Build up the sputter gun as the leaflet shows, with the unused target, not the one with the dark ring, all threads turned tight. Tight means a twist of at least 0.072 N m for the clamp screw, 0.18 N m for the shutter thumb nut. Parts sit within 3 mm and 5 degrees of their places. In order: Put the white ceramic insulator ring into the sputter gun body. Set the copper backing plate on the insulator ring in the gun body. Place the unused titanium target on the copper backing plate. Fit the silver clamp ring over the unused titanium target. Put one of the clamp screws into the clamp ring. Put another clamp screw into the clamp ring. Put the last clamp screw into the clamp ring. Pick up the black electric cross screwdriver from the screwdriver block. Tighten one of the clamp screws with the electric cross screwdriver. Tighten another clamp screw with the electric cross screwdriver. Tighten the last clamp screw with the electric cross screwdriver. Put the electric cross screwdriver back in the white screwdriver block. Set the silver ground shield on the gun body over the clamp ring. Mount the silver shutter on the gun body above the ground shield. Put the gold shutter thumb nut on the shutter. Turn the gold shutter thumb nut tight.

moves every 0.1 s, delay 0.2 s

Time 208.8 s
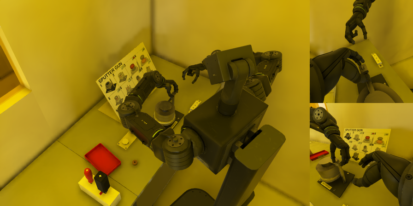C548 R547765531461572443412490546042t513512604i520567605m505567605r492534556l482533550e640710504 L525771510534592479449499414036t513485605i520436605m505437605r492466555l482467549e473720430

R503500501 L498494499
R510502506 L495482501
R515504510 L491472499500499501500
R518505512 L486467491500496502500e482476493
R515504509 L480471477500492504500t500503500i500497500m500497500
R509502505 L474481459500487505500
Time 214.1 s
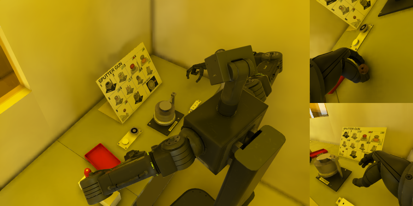C548 R553767536461572443412490546042t513512604i520567605m505567605r492534556l482533550e640711504 L473808424500600500552500415034t513484605i520437605m505437605r492466555l482467550e449724352

Lt500496500i500505500m500505500
Lt500496500i500505500m500505500
Lt499500500i500505500m500500501
Lt500495498i500502499m500502499
Lt501485496i499505498m500506497r500500498l500500499
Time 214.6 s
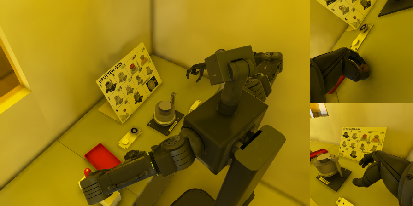C548 R553767536461572443412490546042t513512604i520567605m505567605r492534556l482533550e640711504 L473808424500600500552500415022t513479605i520444605m505444605r492466555l482467550e449724352

Lt502477493i498508497m499510496l501500498
L500499499t502479493i498509497r500500497
L500491499i498510497m500510496l501500498
L500483499t502480493i499511497r500500498l500500498
L501478499t502480493m500511496r500500498l500500498
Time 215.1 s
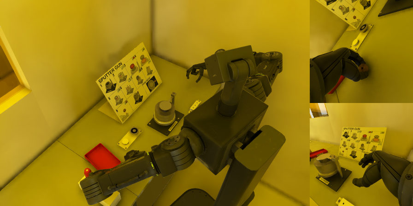C548 R553767536461572443412490546042t513512604i520567605m505567605r492534556l482533550e640711504 L473808424500600500552500415019t513477604i520445605m505445605r492466553l482467548e449724352

L501480499t502479493r500500498l500500498
L501486499i498511496r500500498
Lt502478492m500511495r500500498l500499498
Li498512496r500500498
hold
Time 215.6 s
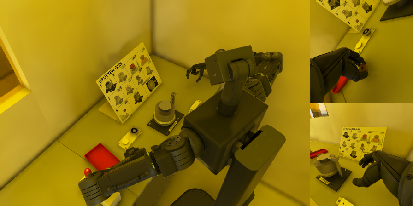C548 R553767536461572443412490546042t513512604i520567605m505567605r492534556l482533550e640711504 L474802424500600500552500415019t513477604i521446605m505445605r492466550l482467545e448721349

L500500499
Lr500499499l500499499
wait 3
Lt503477492r499499499
L500500500
hold
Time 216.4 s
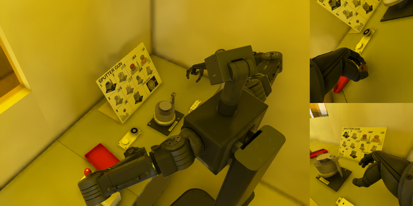C548 R553767536461572443412490546042t513512604i520567605m505567605r492534556l482533550e640711504 L474801424500600500552500415019t513477604i521446605m505445605r492465548l482465543e448720349

hold
hold
L501490507501503498500
L502479516502507496500
L504466528503510493500e493483509
L507459537504512492500e491481516
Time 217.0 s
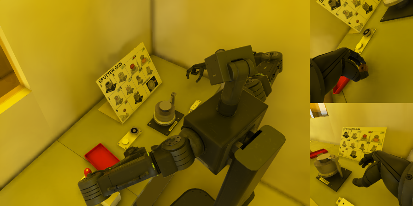C548 R553767536461572443412490546042t513512604i520567605m505567605r492534556l482533550e640711504 L474801425500600500552500414019t513477604i521446605m505445605r491464547l482465543e448720349

L512457544504511492500e489482527
Re499497501 L517459548504510492500e490486536
L521462550503508493500e491489544
L523464551503507493500e493489548
L524465551502506494500
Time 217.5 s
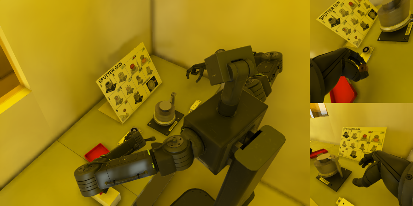C548 R553767536461572443412490546042t513512604i520567605m505567605r492534556l482533550e640711504 L477786440511599504538499408019t513477604i521446605m505445605r491464547l482465543e444714357

L525464551502506494500
L526465551502505495500
L527467552502505496500
L530470552e509489558
L533474551501501500500e514490561
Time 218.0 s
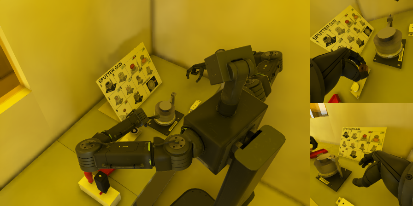C548 R553767536461572443412490546042t513512604i520567605m505567605r492534556l482533550e640710504 L487771462520598505530499404019t513477604i521446605m505445605r491464547l482465543e443709378

L537479551500499502500e521490566
L540484550499496505500e529494569
L544489549498494507500e538495572
L547493548497492510500e546494572
L548496547497492511500e555496570
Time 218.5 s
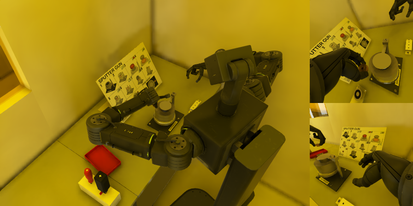C548 R553767536461572443412490546042t513512604i520567605m505567605r492534556l482533550e640710504 L501761485520598504528498404019t513477604i521446605m505445605r491464547l482465543e449705404

L548498545497491511500e560491564
L542499539498492510500e558495552
L534501531498493509500e551501539
L521506519
L511511509e519515511
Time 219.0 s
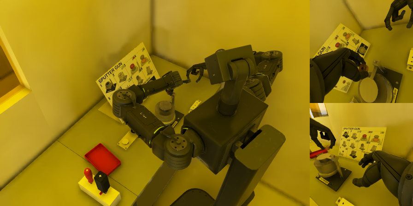C548 R554767536461572443412490546042t513512604i520567605m505567605r492534556l482533550e640710504 L518760503507600500538497407019t513477604i521446605m505445605r491464547l482465543e471702431

L503510502501499501500e507514503
hold
hold
hold
hold
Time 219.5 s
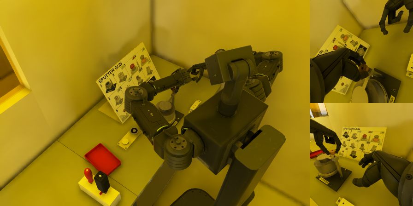C548 R553767536461572443412490546042t513512604i520567605m505567605r492534556l482533550e641710504 L525763510501600499543499410019t513477604i521446605m505445605r491464547l482465543e479706437

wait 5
L499499498
hold
hold
L500499498
hold
hold
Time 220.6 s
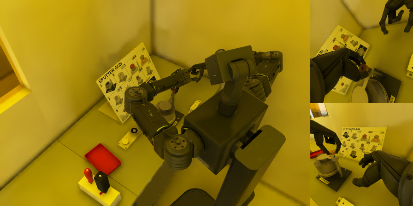C548 R554767536461572443412490546042t513512604i520567605m505567605r492534556l482533550e641710504 L525763510501600499543499410019t513477604i521446605m505445605r491464547l482465543e479706437

L500502498t504477491i497512496m500510496
L500506499
L499509499
L500509499e502512499
L500506498
Lt501477492
L500500498
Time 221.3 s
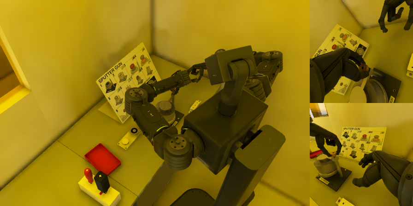C548 R554767536461572443412490546042t513512604i520567605m505567605r492534556l482533550e641710504 L525765510501600499543499410019t515477604i520445605m506445605r491464547l482465543e479708437

hold
hold
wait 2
L500500498500521499500e488512490
L500500498500542499500t500477492
L500500498501559499500
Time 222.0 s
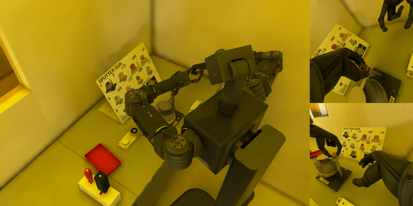C548 R554767536461572443412490546042t513512604i520567605m505567605r492534556l482533550e640710504 L525766510501600499543499410019t515477604i520445605m506445605r491464547l482465543e479709437

L500500497501564499500
L500500498502565499500
L500500498502565499500
L499500499502566499500
L499500499502566499500
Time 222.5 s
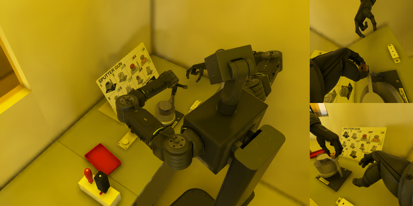C548 R553767536461572443412490546042t513512604i520567605m505567605r492534556l482533550e640710504 L525766510501600498471498404019t513476604i520445605m506444605r491464547l482465543e471711430

L500500499502566498500e534514521
L500500498501563497500t501483495i498510497m500509497
L501500498501546498500t500494498i499503499m500503499e538498524
L501500498501526498500t499500500i500499500m500499500
Lt500501500m500498500
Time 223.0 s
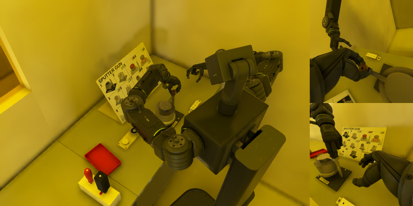C548 R554767536461572443412490546042t513512604i520567605m505567605r492534556l482533550e640710504 L525766510500600499406500466019t513476604i520445605m506444605r491464547l482465543e479715435

L500500498500499500500t499501500i500498500m500497500
L499500498500479501500t500501500i500497500m500497500
L499500498499458501500t500505500i500494500m500495500r500501501l500501501
L499499498499443501500t500511499i500489500m500490500r500502503l500500502e460483477
L500498497500439500500t500512500i500488500m500489500r500501505l500501503
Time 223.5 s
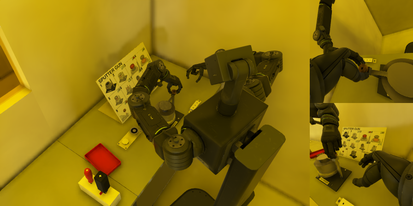C548 R553767536461572443412490546042t513512604i520567605m505567605r492534556l482533550e640710504 L525767510502600499401501486024t513480605i520443605m506442605r491464547l482465543e482715437

L501498497500439499500l501502504e481469492
L502499497501440499500i500496500r500500502l501502504e490489494
L502498498501451498500t500501500r500500502
L501497499502469498500
Lr500500502l500500502
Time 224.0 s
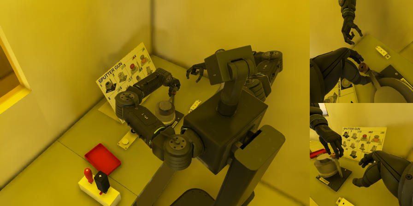C548 R553767536461572443412490546042t513512604i520567605m505567605r492534556l482533550e641710504 L525767510500600498447498415050t513492605i520430605m506430605r491466552l482467547e470706431

hold
Lr500500502
hold
L501500500500500501500
L503499506
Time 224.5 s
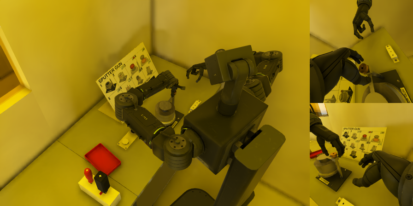C548 R553767536461572443412490546042t513512604i520567605m505567605r492534556l482533550e640710504 L525766510502600500472500404050t513492604i520429605m506429605r491466555l482467550e470708430

L503498513500500502500
L499498515
L495498513
L493499512
L495499513t498496500e510509506
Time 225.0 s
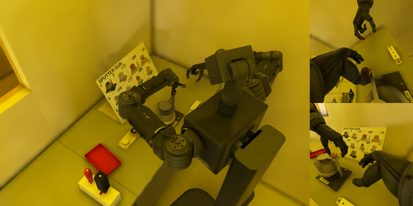C548 R554767536461572443412490546042t513512604i520567605m505567605r492534556l482533550e640710504 L525766514500600499472499404052t514494604i520429605m506429605r491466555l482467550e473708433

L501499513t498494500e512512506
L507500512t498492500e513514505
L512500507t501491500e513511506
L516500503t503490500e511510504
L517499496t506492501e508510503
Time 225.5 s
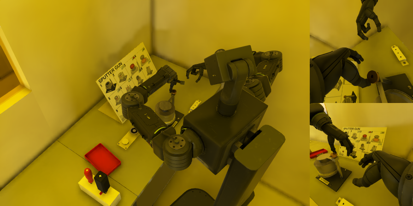C548 R553767536461572443412490546042t513512604i520567605m505567605r492534556l482533550e640710504 L524766519500600499472499404055t509497604i520429605m506429605r491466555l482467550e476711435

L516499491t509494501e504510500
L513499487t513498501
L507500484t514505501
L500500482t510510501
L493501483t505512501
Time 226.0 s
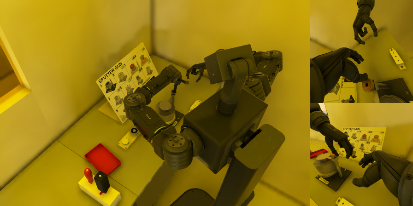C548 R554767536461572443412490546042t513512604i520567605m505567605r492534556l482533550e641709504 L530766519500600500472500404038t512480603i520429605m506429605r491466555l482467550e479714436

L487500488t501510500
L485500494t496505500
L486500500t494502500
R501499499 L488499505t493499500
L492499510t493497500
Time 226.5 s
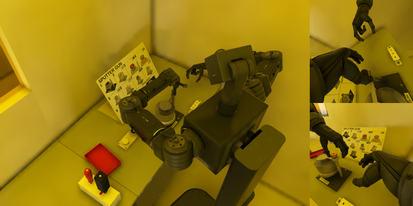C548 R553767536461572443412490546042t513512604i520567605m505567605r492534556l482533550e640710504 L527766514500600500472500404052t519494604i520429605m506429605r491466555l482467550e474715432

L495499513t494496500
L501499514t495494500
L507500511t497492500
L512500507t501493500
L515499502t503494500
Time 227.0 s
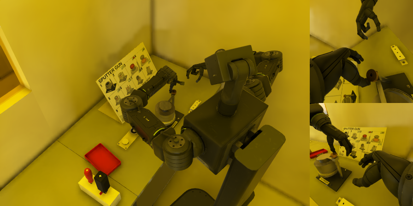C548 R553767536461572443412490546042t513512604i520567605m505567605r492534556l482533550e640710504 L524766518500600499472499404053t508495604i520429605m506429605r491466555l482467550e476715433

L515499496t506496500
L515499491t509497501
L513499486t511501501
L508500483t512507502
L500500482t511512502e490499494
